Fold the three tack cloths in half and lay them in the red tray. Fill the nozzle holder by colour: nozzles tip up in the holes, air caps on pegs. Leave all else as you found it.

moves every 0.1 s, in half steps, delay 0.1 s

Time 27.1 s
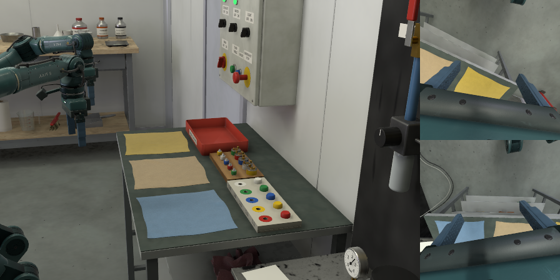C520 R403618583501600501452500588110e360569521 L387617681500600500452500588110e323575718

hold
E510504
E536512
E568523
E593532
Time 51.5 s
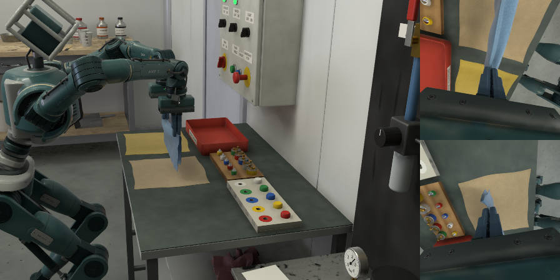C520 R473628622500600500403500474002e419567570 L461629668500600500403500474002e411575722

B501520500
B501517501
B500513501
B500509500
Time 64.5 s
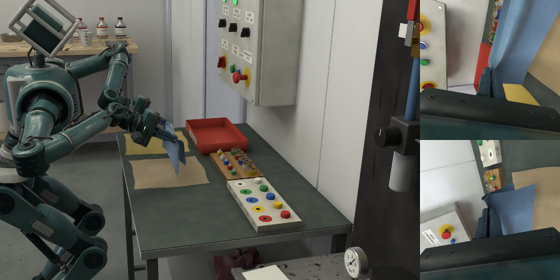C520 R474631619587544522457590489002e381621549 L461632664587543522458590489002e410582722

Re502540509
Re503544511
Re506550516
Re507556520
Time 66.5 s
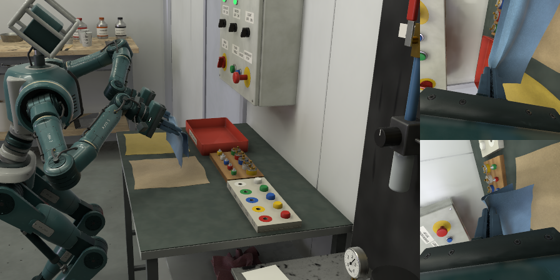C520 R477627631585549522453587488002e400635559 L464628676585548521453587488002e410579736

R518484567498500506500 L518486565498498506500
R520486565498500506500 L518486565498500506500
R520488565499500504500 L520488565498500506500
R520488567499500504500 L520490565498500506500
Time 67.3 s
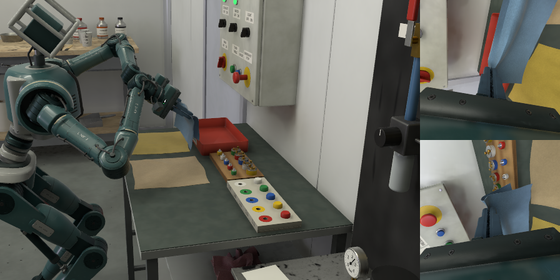C520 R485622659580556520446583486002e429639591 L473623704581555521447583486002e404577762

R520492565499500502500 L520494565
R520492565499498502500 L520494565499500502500
R522494566499498502500 L522494566499500502500
R525496564499500502500 L527496565499500502500e476502535
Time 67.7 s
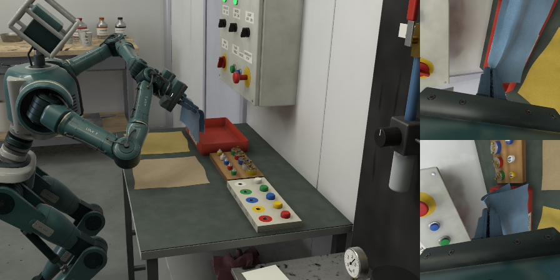C520 R490620673579558520444582486002e436637605 L477622718580557520445582485002e399578773

R529498563 L529500563499500502500
R537502555 L537502555
R547506549 L545506549
R555512541501500498500 L555510541501500498500
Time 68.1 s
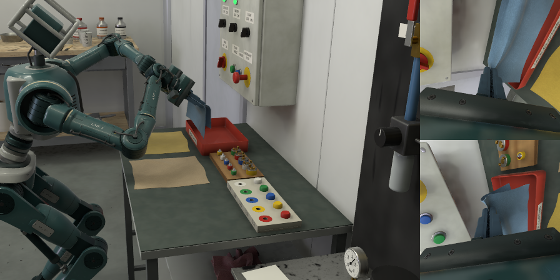C520 R497620686578559520443581485002e440634617 L484621731579558520444581485002e395580779

R560512532502500494500e500502533 L559514534502500494500
R561516526503498490500e497510528 L563516529502500492500
R562520524504498491500 L562518524503500490500
R563524520504500491500 L562522522503500490500
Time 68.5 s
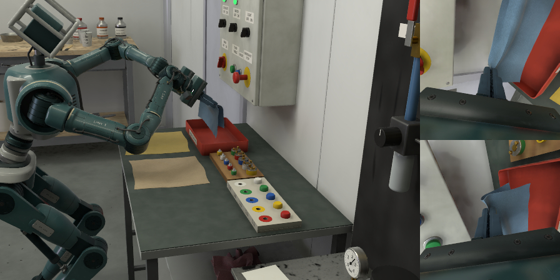C520 R509623694580556520446583486002e440633625 L496624739580556520446583486002e397584779

R561526518503500488500 L561524518503500490500
R556526515503500490500 L556524515503500490500
R549526511502500492500 L549524511503500490500
R539522508502500492500 L539522508502500492500
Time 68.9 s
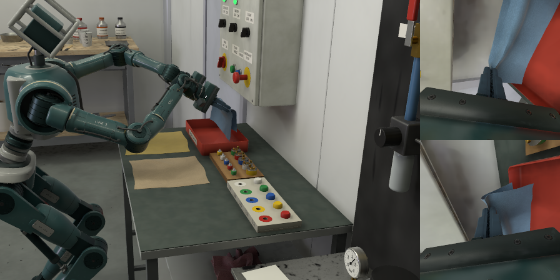C520 R522628698584550521451586488002e440634629 L509629743584550522452587487002e402590775

R531520506502500492500 L531520506502500494500
R524516504 L523516506501500496500
R515512504501500496500 L515510504501500496500
R508506502 L508504502
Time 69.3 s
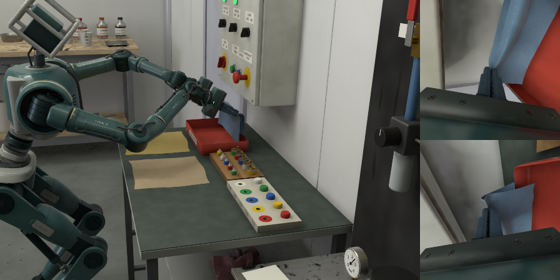C520 R528632700586546522455589489002e439634632 L516633745586546522455589488002e405595771

hold
hold
hold
L500500500
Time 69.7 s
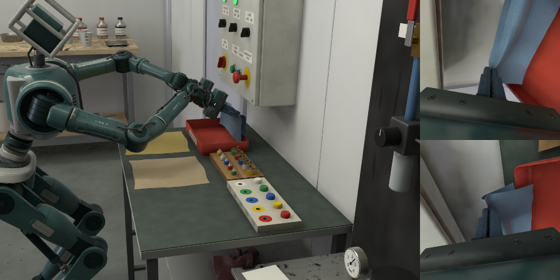C520 R530633700586545522456589489002e439634632 L517634745586545522456589489002e406596771

hold
hold
hold
hold
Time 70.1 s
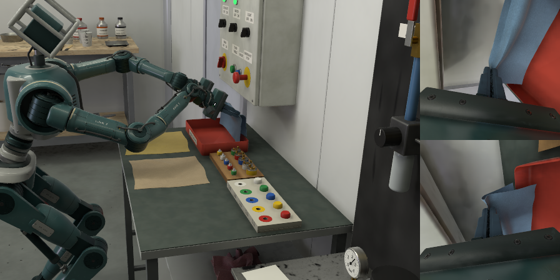C520 R530633700586545522456589489002e439634632 L517634745586545522456589489002e406596771

hold
hold
hold
hold
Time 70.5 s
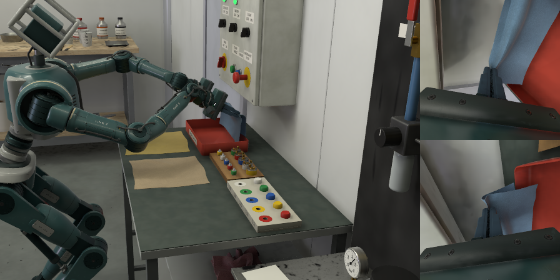C520 R530633700586545522456589489002e439634632 L517634745586545522456589489002e406596771

hold
hold
hold
hold
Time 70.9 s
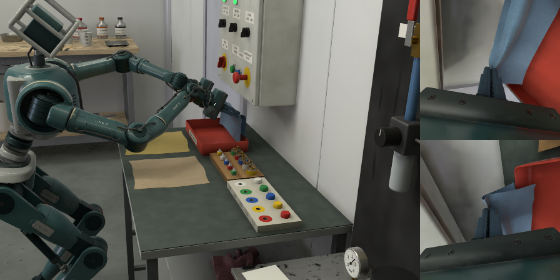C520 R530633700586545522456589489002e439634632 L517634745586545522456589489002e406596771

hold
R496506499499500504500 L496508499499500504500
R490514497497500510500 L490516497497500510500
R483522495496500515500 L483524495496500515500
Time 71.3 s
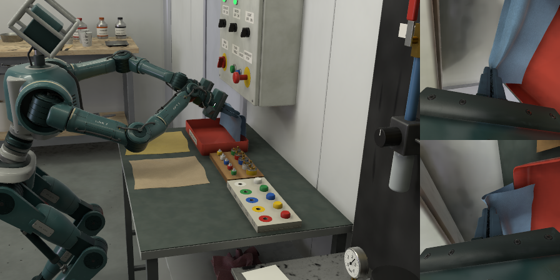C520 R529634700585547522454588488002e439634632 L517635745585547522454588488002e406596771

R479528494495500519500 L479528494495500519500
R475532493494500521500 L475530493494500521500
R472530495494500523500 L473530493494500521500
R473528493494500523500 L473528493494500523500
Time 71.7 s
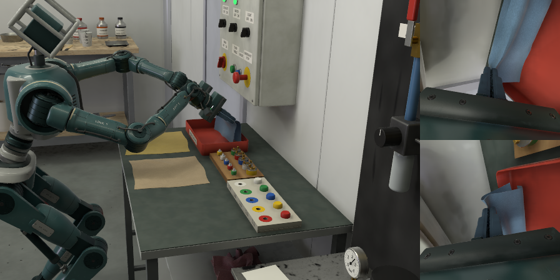C520 R525640699578560520442580485002e439635632 L512641743578559520443581485002e406596771

R471526492494500523500 L471528492493500525500e496490499
R471528492494500523500 L471528492493502525500e501494498
R471526492493500525500 L469526492493500525500
R471526492493500525500 L470526494493500525500
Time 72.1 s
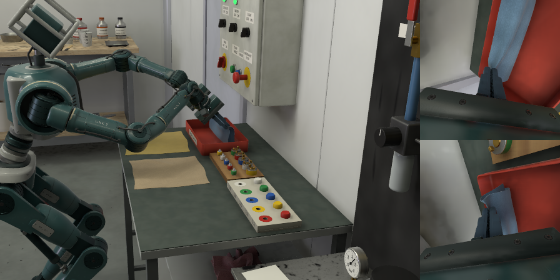C520 R518646697566573517429568482002e439635632 L506647742566573517429568482002e405595771

R473526493493500525500 L473528493493500525500
R473526491493500527500 L473528491493500525500
R475524493493500527500 L475526493493500525500
R475526493493500525500 L475524493493500525500
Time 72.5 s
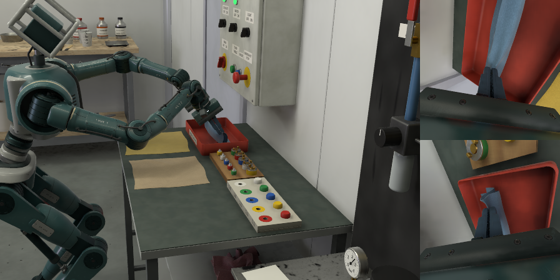C520 R513651695551585513418553479002e439633634 L500653740552585513418553479002e406596771

R475526493493500525500 L475526493493500525500
R475526492493502525500 L475528493495500526500
R475528493493500525500 L475528493493500527500
R475530493493500525500 L475530492493500525500
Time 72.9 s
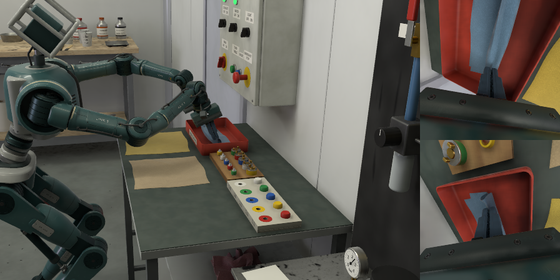C520 R507657694534593509409536477002e439631637 L494658739535593509410536477002e408599768

R477530494494500523500 L477530494494500523500
R481524495495500517500 L481524495495500517500
R486516496497500512500 L486518496496500514500
R492510498498500508500 L492508498
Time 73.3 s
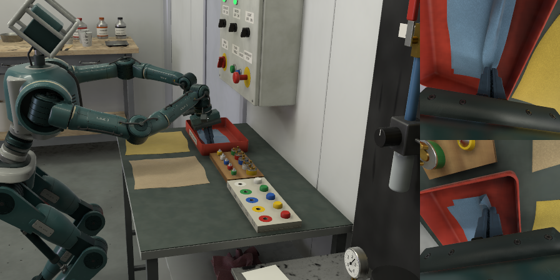C520 R503662693521598506406522476002e439631640 L490663738522597505406522475002e409602765

L498502499
R500500500
hold
R500500500500500500518 L500500500500500500518
hold
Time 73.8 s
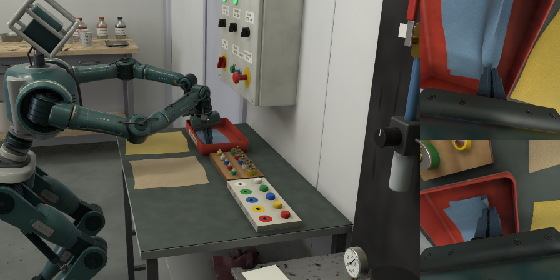C520 R502663693518598505405518475002e439630641 L489665738519598505405519475002e410603764

hold
hold
hold
hold
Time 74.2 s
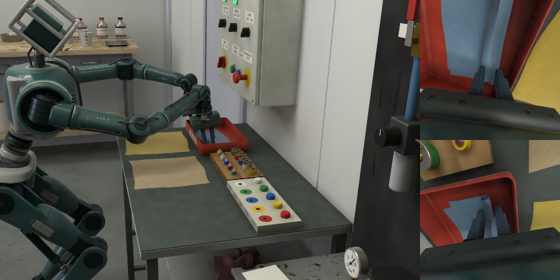C520 R502663693518598505405518475020e439630641 L489665738519598505405519475020e410603764

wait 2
R500498500
R500492500 L500492500
R500484500 L500484500
R500474500 L500474500
R498464499 L498466499
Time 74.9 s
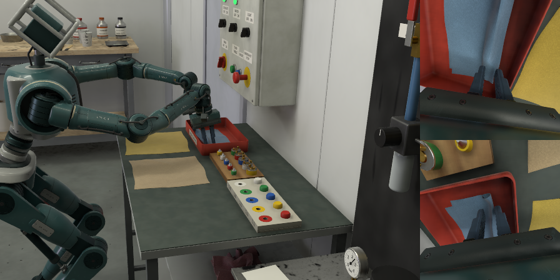C520 R502661693518598505405518475020e439630641 L489662738519598505405519475020e410602764

R494456498 L494456498
R492450498501500498500 L490450499
R490446497501500496500 L488446499501500498500
R486448496501500496500 L486448496501500496500
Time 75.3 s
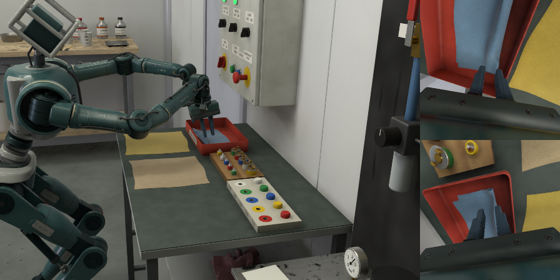C520 R501653693518598505405519475020e440626641 L488654737519598505405519475020e409598765

R487454495499500496500 L487454495502500494500
R489462495499502496500 L488462497502500494500
R490474497501502496500 L490474499
R492482498 L492482498501500498500
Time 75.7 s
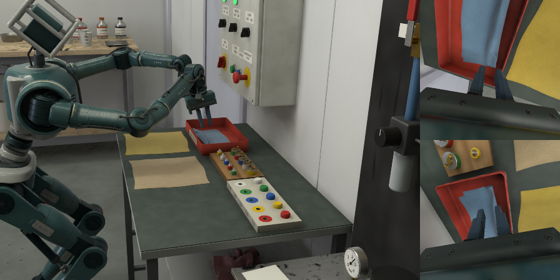C520 R498642692522597505406523476020e441624639 L485643737523597506406524476020e406592769

R496492499 L496490499
hold
L500500500
hold
R498500499501500498530 L498500499500500500530
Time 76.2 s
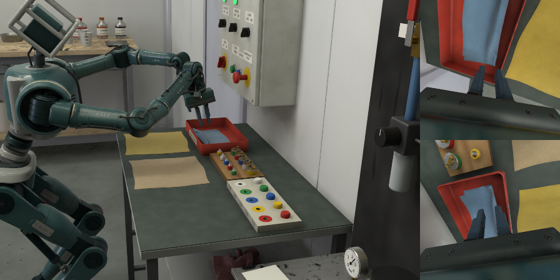C520 R497641692523597506406523476020e441623639 L485642737523597506406524476020e405591770

R488498499500500500500 L488500499499502502500
R476498498498500506500e503498488 L475498500501502504500
R459496498498502508500e505496481 L460496502500502508500
R445496498497504510500e504498476 L446496502497502510500
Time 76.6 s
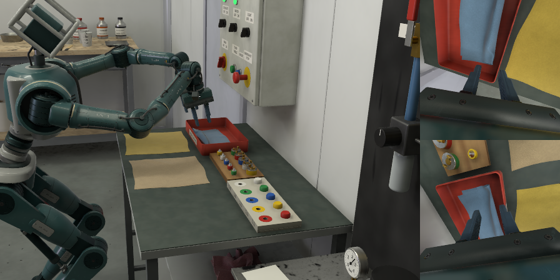C520 R495640692521597506405522476042e441624638 L482641736522597506406523477039e404590771

R428500498498504514500e507488465 L432498501496504514500
R416504497498504516500e508482454 L421504500496504515500
R411512493496504515500e506484454 L419510500496504514500
R411520493496502515500e503494464 L418518499498502514500
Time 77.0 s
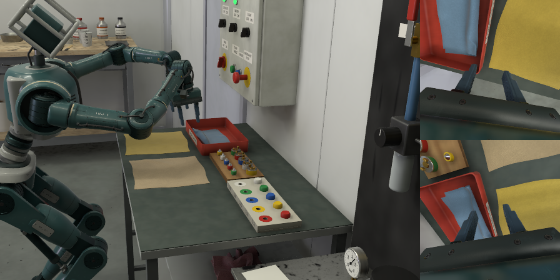C520 R480640691514599504403514479050e443622630 L468641737514599503403514478050e399589779

R413522494496502514500e500502467 L420522498498502514500
R415522494498502514500e499504471 L422522498497502512500
R425520495499502512500e500498475 L430520498497502510500
R437518496497502510500e501494480 L445520498498502508500e480500522
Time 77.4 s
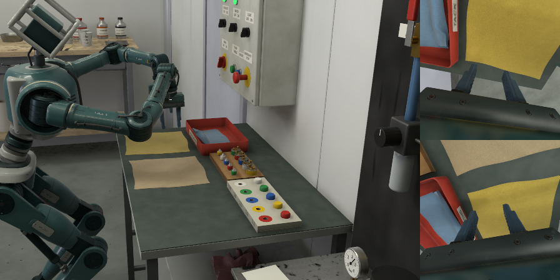C520 R462644690505600501402505480050e443622623 L451645736505600501402505480050e393590787

R453514496e500494484 L459516498498502508500
R468510498499500504500e501494490 L471510499
R484506498 L486506498
L496502499
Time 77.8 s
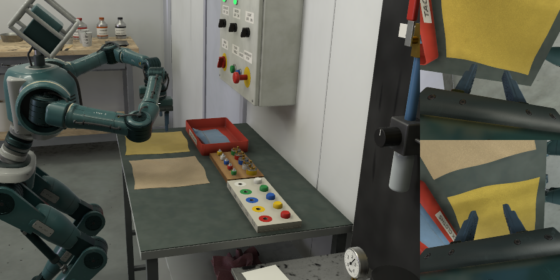C520 R451648689501600500402501481050e443620619 L442649736501600500402501481050e389591791

hold
hold
R499504502e501496498 L501506498
R499510502e501490496 L502512499
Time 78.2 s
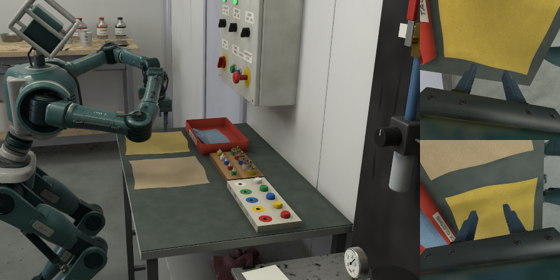C520 R451648689500600500402500481050e443620619 L441649736500600500402500481050e389591791

R500516500e501490490 L503518497
R500522500e500494492 L503522495
R502528499e499498487 L503528495
R502534499e500492485 L503534495
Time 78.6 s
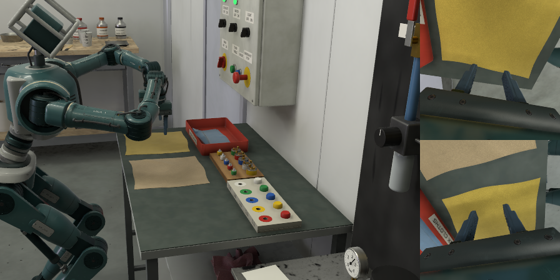C520 R451652689500600500402500481050e443619618 L442653735500600500402500481050e390592790

R502542501e500492485 L503540495
R499544502e500494492 L503544497
R500542500e499502489 L501544498
R501538498 L500538500
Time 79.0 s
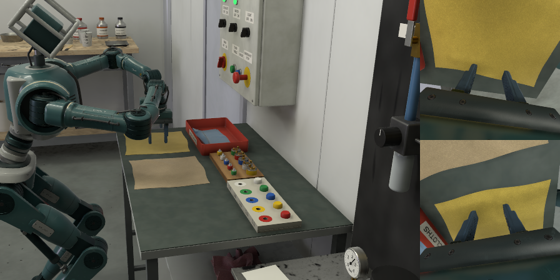C520 R451661689500600500402500481050e443617616 L442662734500600500402500481050e392596790

R500532500 L501530498
R500526500 L500524500
R498520499 L500518500
R500514500 L500514500
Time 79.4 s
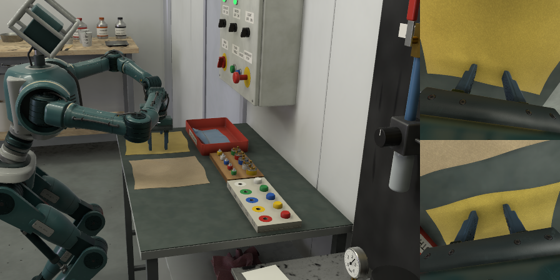C520 R451667689500600500402500481050e443620615 L442668734500600500402500481050e393599789

hold
R500506500
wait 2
R500506500499500502497 L500504500500500500497
R500506500499500502508 L500504500500500500508
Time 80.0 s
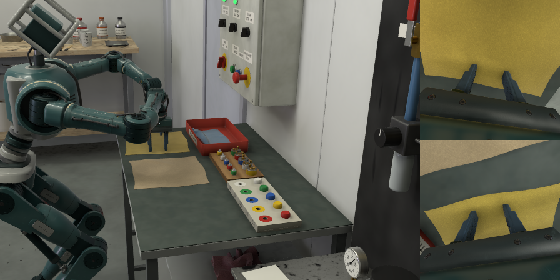C520 R451668689500600500402500481050e443621615 L442669734500600500402500481050e393600789

R500504500500500500508 L500504500500500500497
R498504499500500500508
hold
R500504500499500502508 L501504502500500500497
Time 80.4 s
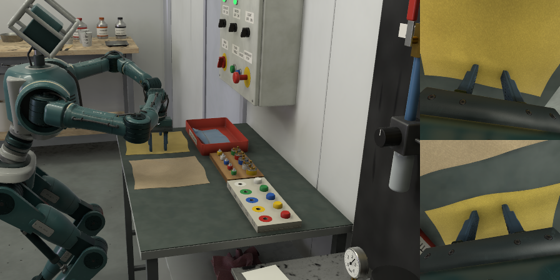C520 R451668689500600500402500481047e443621615 L442669734500600500402500481045e393600789

hold
R500504500499500502508 L502504501500498500497
hold
R498504499500500500497 L499504502500500500497
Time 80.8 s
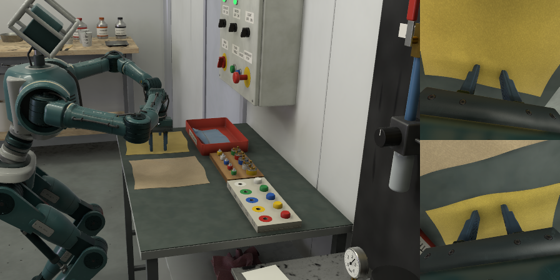C520 R451668689500600500402500481043e443621615 L442669734500600500402500481040e393600789

hold
R498504499499500502497 L499504502500500500497
hold
R500504500499500502497 L502504501500500500497
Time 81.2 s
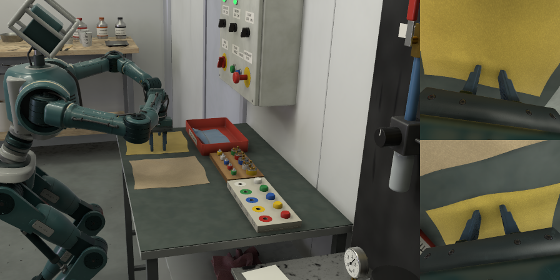C520 R451668689500600500402500481038e443621615 L442669734500600500402500481035e393600789

hold
R498504499500500500497 L499504502500500500497
hold
R498504499499500502497 L499504502500500500497
